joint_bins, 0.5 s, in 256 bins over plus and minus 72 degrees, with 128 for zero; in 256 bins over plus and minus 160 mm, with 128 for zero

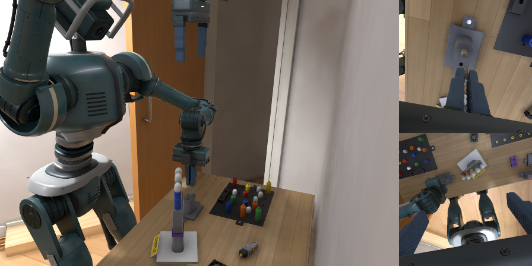R joints 152 9 -124 71 -28 98 -133, 413 -50 533, 0 0 -100, 0 -100 0, 110. L joints 57 32 -72 118 65 -102 -10, 357 90 118, 1 0 -100, 100 1 1, 5. Torso joints 441. Base. Camera 721 -747 596, -36 88 -32, 92 38 3

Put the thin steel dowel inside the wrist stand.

128 128 128 128 128 128 128 255 126 126 126 127 125 129 129 0 128 128 128 128
